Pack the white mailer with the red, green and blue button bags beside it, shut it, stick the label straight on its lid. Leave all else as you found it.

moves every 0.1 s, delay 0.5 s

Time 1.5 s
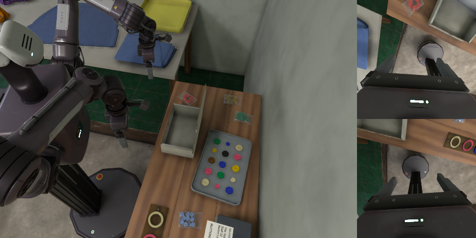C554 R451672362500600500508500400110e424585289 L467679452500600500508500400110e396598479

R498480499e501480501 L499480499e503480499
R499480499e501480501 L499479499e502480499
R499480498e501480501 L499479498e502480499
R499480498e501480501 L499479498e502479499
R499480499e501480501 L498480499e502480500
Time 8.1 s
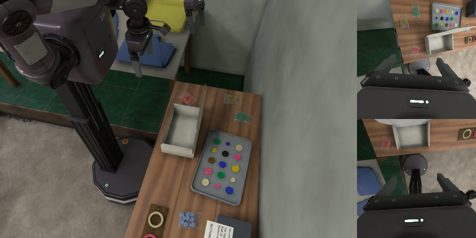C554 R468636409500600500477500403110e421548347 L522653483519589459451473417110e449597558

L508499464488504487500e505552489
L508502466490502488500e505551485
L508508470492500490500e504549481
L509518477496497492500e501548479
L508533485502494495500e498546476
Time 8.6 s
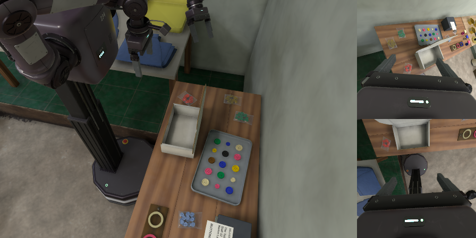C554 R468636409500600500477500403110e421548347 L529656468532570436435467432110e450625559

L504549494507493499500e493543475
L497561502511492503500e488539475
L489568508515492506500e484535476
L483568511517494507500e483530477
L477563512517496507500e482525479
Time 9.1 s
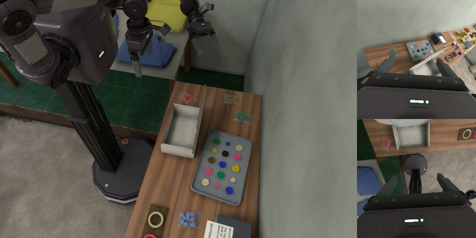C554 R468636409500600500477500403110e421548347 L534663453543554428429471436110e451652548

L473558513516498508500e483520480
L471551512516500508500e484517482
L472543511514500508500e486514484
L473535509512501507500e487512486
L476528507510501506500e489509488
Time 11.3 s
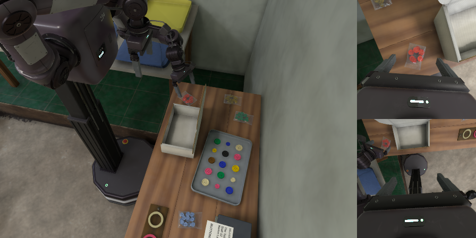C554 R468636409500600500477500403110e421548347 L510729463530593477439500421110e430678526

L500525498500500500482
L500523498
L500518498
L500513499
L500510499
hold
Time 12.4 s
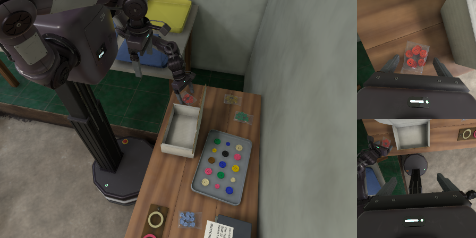C554 R468636409500600500477500403110e421548347 L511745462529593477439500421092e428677528

L499499499
L499499499500500500460
L499499500501500500460
L499499500501500499490
L499499499500500499490
L498500499500500500490
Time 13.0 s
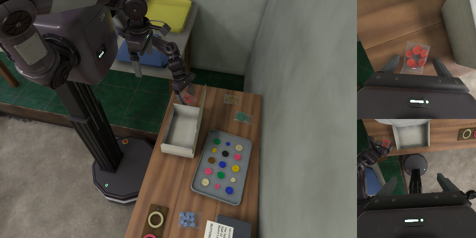C554 R468636409500600500477500403110e421548347 L511745462529593477439499421080e428677528

L499500500500500500490
L499499500500500500490
L499499500500500500490
L499499499500500500490
L499500499500500500490
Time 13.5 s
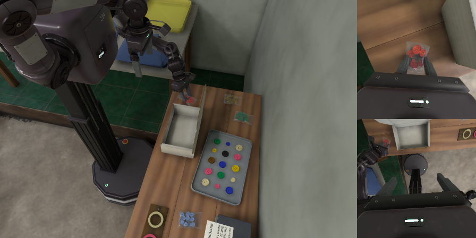C554 R468636409500600500477500403110e421548347 L511745462530593477439500421037e428677528

L499500500500500500490
L499499500500500500490
L499499500500500500490
L498499499500500500492
L499500499500500500490
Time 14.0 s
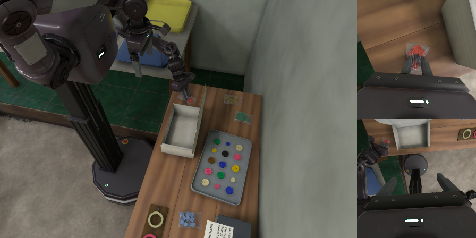C554 R468636409500600500477500403110e421548347 L511745462530593477439500421036e428677528

L499500500500500500490
L499500500500500500495
L499500500500500500495
L499500500500500500492
hold
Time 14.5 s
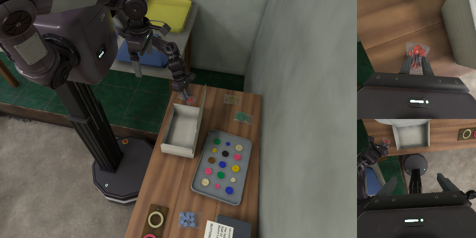C554 R468636409500600500477500403110e421548347 L511745462530593477439500421015e428677528

L498500500500500500495
hold
hold
hold
hold
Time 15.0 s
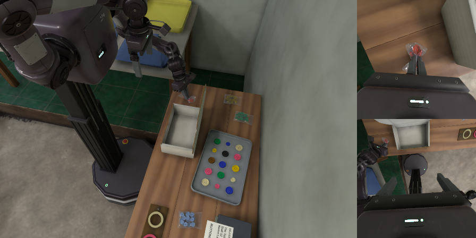C554 R468636409500600500477500403110e421548347 L511745462530593477439500421004e428677528

hold
L499497500
L498491500
L498483500
L497476501
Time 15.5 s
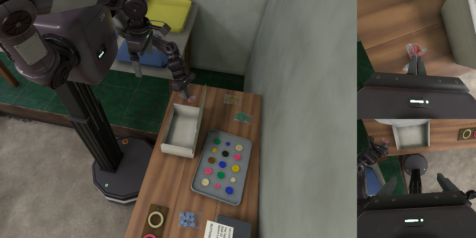C554 R468636409500600500477500403110e421548347 L511745462530593477439500421002e428677528

L496476501
L497481501
L498487500
hold
hold
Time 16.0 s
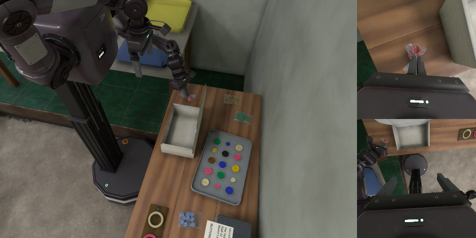C554 R469636409500600500477500403110e421548347 L510740463530593477439500421002e428678528

hold
hold
hold
hold
R498500500500510500500 L499494492500497498500
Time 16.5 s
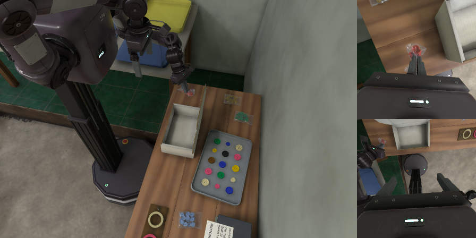C554 R468636409500600500477500403110e421548347 L509732463529593477439500421002e428678527

R499500500500522500500 L499487483499494497500
R499500499500535500500e516509492 L498481473499492497500
R498499498500546500500 L497478464499489496500
R499499498500551500500 L496479458500488498500
R499500499500552499500 L494482455501488500500
R498500499500553499500 L492487453501489502500
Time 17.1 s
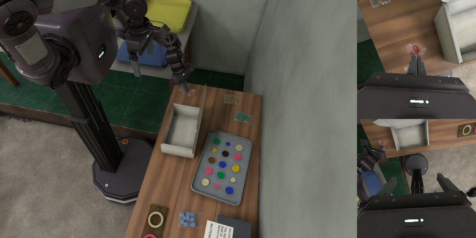C554 R468636409500600500461500408110e422549347 L509730460532592478443500418002e428679525

R498500500500553500500 L491492453501490504500
R498499501500553500500e508504499 L490496452501492506500
R499500500500553500500e502501501 L490499452501493507500
R498500500500553500500 L490500454501493508500
R498499500500553500500 L490501458501494507500
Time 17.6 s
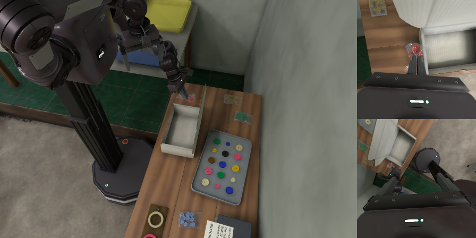C554 R468636409500600500403500477110e429554343 L507720437538592486462502408002e432686508

R499499501500554500500e508505499 L491502467500496506500
R499500501499554500500e503501501 L494502479500497504500
R498500502499553500500 L497500491
R498499503500553500500e498498501
R499499503500553499500e497496501
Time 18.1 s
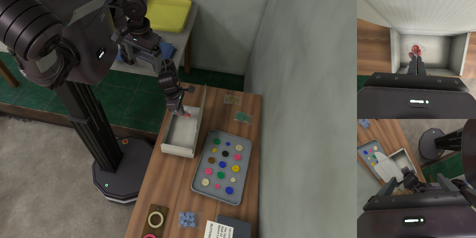C554 R468636408500600500429500571110e432556342 L502720412527596494475501403002e439687485

R498499501499553499500 L499499501500500500500
R498500501500552500500e500500501
R500500500500550500500e497498502
R499500500500540500500 L499500501
R498500501500527500500
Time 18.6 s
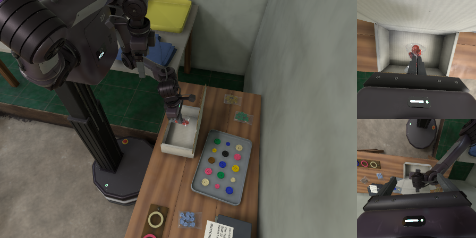C554 R468636409500600500523500597110e433556342 L501720406524597494478500403002e441687480

R499499501500514500500
R499499501 L499499501
hold
hold
hold
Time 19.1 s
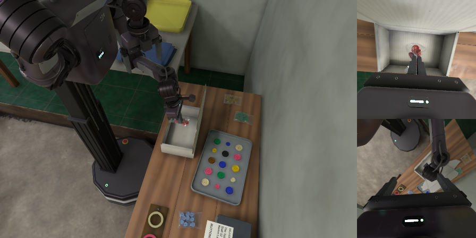C554 R468636408500600500586500551110e433557341 L501720406523597495478500403002e441687480

hold
R498499502 L500500502
R497499503
hold
hold
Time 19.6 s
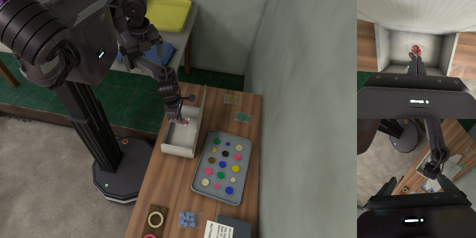C554 R468636408500600500588500547110e434557341 L501720406523597495478500403002e441687480

hold
hold
hold
L500508501
L501518500
L502527500
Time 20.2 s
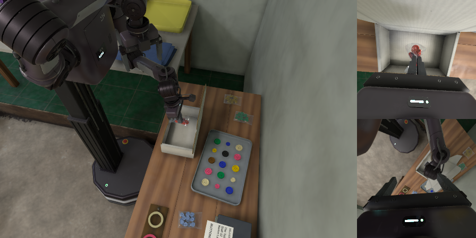C554 R468636409500600500588500547110e434557341 L501721406523597495478500403002e441687480

L503532500
L504531500
L503526500
L502521500
L502516501500500500530
L500509501
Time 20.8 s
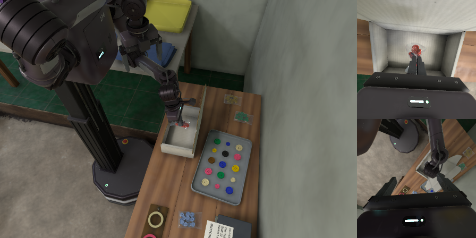C554 R468636409500600500588500547110e434557341 L502730406523597495478500402002e446686484

hold
L499499500
hold
hold
hold
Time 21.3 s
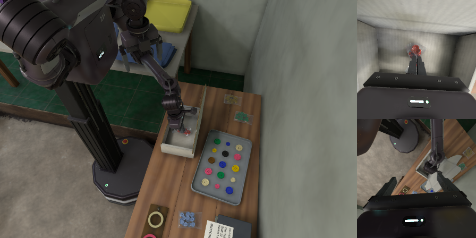C554 R468636409500600500588500547110e434557341 L504742406523597495478500402003e451685487

hold
hold
R502504493500504500500 L498489501
R505510484501508499500 L496477501
R507516473502512498500e493513477 L494466501
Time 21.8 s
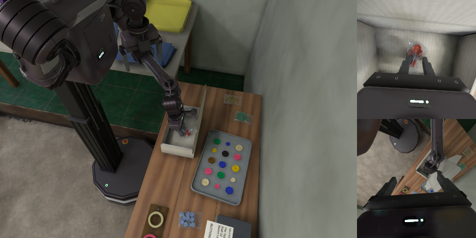C554 R468636409500600500588500547110e434557341 L504743406523597495478500402032e451685487

R510521465503515498496e490518472 L494459504
R511523462503517498500e490522471 L499464518501501498500
R512524461503518498494e489523472 L506475533501501495500
R513524464503518497500 L512484545501502494500
R513524466502517497500 L515490551501502494503
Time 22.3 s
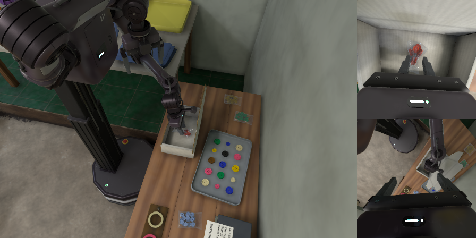C554 R470639404501600501592499540110e432561335 L503736406523597495478500403032e447686485

R512524466502517498500 L517495551501502495500
R512524465503518498496 L519497549500503495512
R512524465503518497500 L522499547500504495500e493498519
R511524466502518497500 L525501545500503495511e498497516
R511525467502518497500 L528503543499503496500e501497515
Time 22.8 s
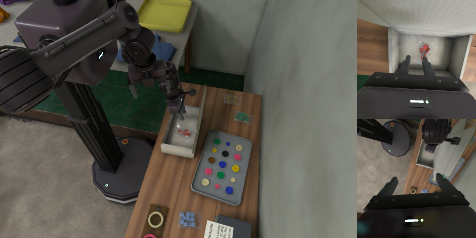C554 R477653383506600507599494508104e425574320 L506721421530595495475502403032e437688493

R512525468503518497497 L531504542498503496514e506496514
R512525469503518498500 L536503537498503497500e515495512
R511525470503518498500 L541503531498503497515e523494511
R511525470503518497500 L545504522498503497500
R510525470503518497496e491526493 L548503512498502497509
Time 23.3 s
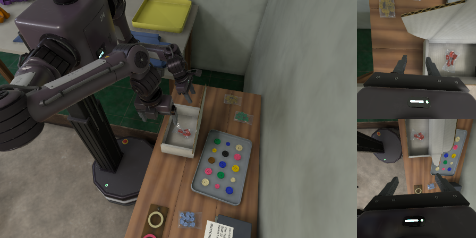C554 R484667363513599509596490474100e417587310 L519720446538592492470505405055e433687504

R510525471502517497500e494526494 L549502499498501498500
R509526471502518498500e496519496 L547502487498501498500
R509526472503518498500 L544501477
R509526474503517497500 L540502470499500499500
R509526474503518497500 L536503464
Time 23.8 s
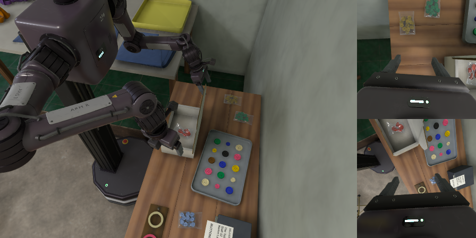C554 R490681345520597510581489442093e411599306 L541723463542590486464502407090e446683509

R509525475503518497500 L532505460499499499500
R508526476503518497500 L528506460
R508526477503518497500 L523506461
R508526477503517498500e510512500 L517504469
R508526478503517498500 L510503479
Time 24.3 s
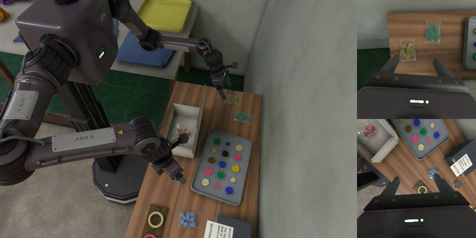C554 R496696330527596507556490418093e409607305 L567725452544588483463500407092e467676500

R507527480503518497500 L504501490
R507526481503518497500
R506526482503517498500
R506524484502516498500
R505518487501513498500
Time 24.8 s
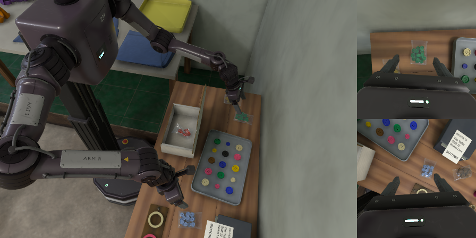C554 R501712315533594503525494403093e412613305 L580728432544588483464500407092e479667486

R503512491501508498500
R501505496501504499500
R499501500
L498499501
hold
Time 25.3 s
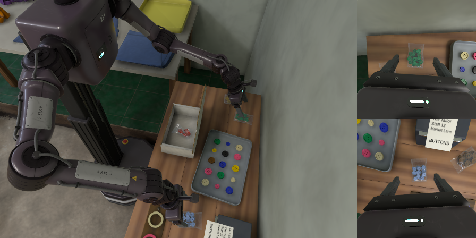C554 R505726305536593496492499400093e418618306 L581728431545588483464500407092e480667485

hold
hold
R499498501
hold
hold
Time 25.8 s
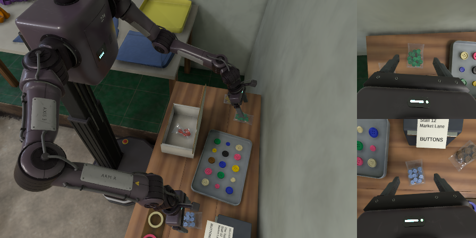C554 R506729303537593496487500401093e418619306 L581729430545588483464500407092e480667485

hold
R500498502
Re501507501
Re497515501
Re496517501
Re496515501
Re495514501
Re497514502
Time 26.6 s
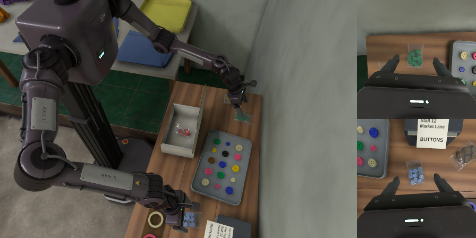C554 R506728303537593495487500401093e418620306 L581729430545588483464500407092e480667485

Re497515503
Re497515503
Re498514503
Re498516504
Re498517505
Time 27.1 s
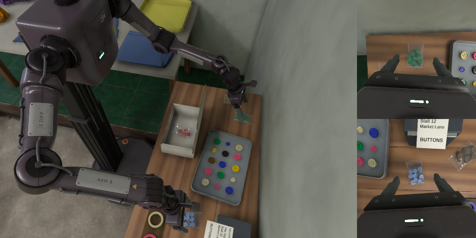C554 R506728303537593496487500401093e413628306 L581729430545588483464500407092e480667485

Re498517505
Re498518506
Re498519507
Re499520508
Re499519508
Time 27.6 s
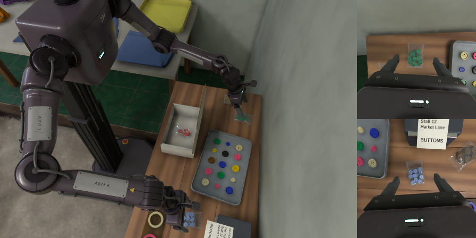C554 R506729303537593496487500401093e410635308 L581729430545588483464500407092e480667485

Re499520509
Re500522511
Re501523513
Re501523514
Re502523516
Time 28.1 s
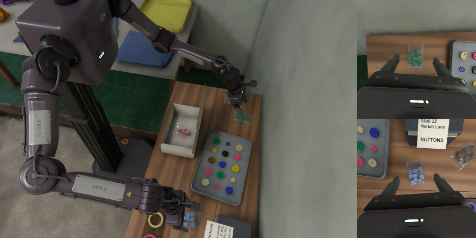C554 R506729303537593496487501401093e407644311 L581729430545588483464500407092e480667485

Re504524517
Re505523518
Re506523520
Re507522522
R499499501e509521522
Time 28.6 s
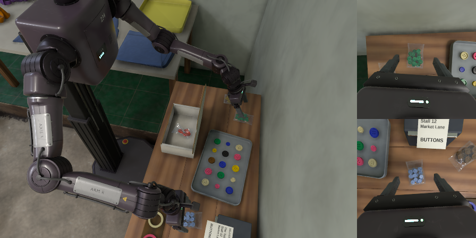C554 R506729303537593496487500401093e406656318 L581729430545588483464500407092e480667485

Re510518521
R499499501
hold
hold
R499506502
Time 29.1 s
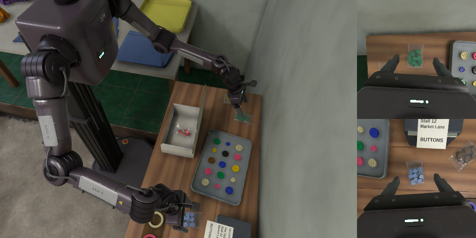C554 R506729303537593496487501401093e407668328 L581729430545588483464500407092e480667485

R499513502
R499521503
R499525502
R499523503
R500517502
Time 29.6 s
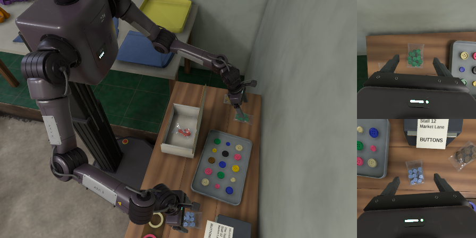C554 R506730303537593496487500401093e408671331 L581729430545588483464500407092e480667485

R500512501
R500509501
R499505501
hold
hold
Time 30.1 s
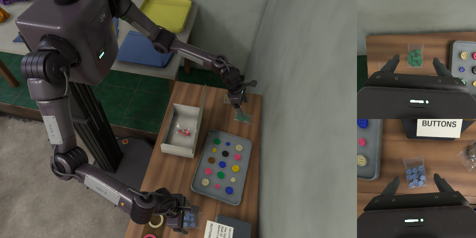C554 R506742303537593496487501401093e408672333 L581729430545588483464500407092e480667485

R499498501500500500460
R499498501500500500460
R499498501500500500460
R499499502
R499499502499500500460
R499499502499500500460
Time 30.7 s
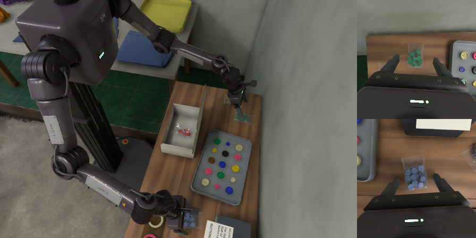C554 R506745303537593496487501401093e408673333 L581729430545588483464500407092e480667485

R499499501500500500490
R499498501500500500490
R499498501500500499490
R499499501500500500490
R499499501500500500490
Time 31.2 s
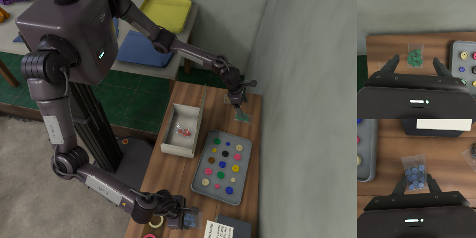C554 R506745303537593495487500401053e408673333 L581729430545588483464500407092e480667485

R500499502500500500490
R499499502500500500490
R499498501500500500490
R499498501500500500490
R499499501500500500490
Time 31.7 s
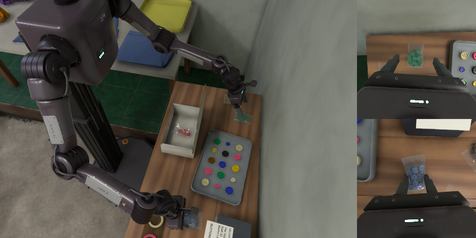C554 R506745303537593495487500401026e408673333 L581729430545588483464500407092e480667485

R499499501500500500492
R499499501500500500493
R499499502500500500493
R499499502500500500490
R499498501499500500492
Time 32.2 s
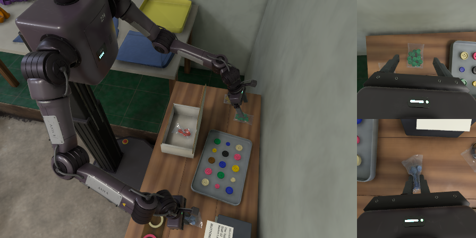C554 R506745303537593496487500401014e408673333 L581729430545588483464500407092e480667485

R499498501
hold
hold
R499499501500500499494
hold
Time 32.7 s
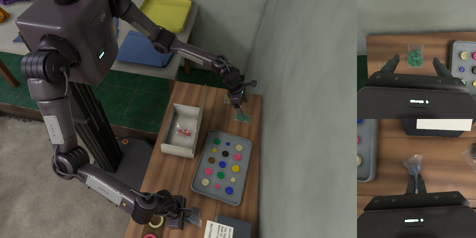C554 R506745303537593495487500401006e408673333 L581729430545588483464500407092e480667485

hold
hold
hold
hold
hold
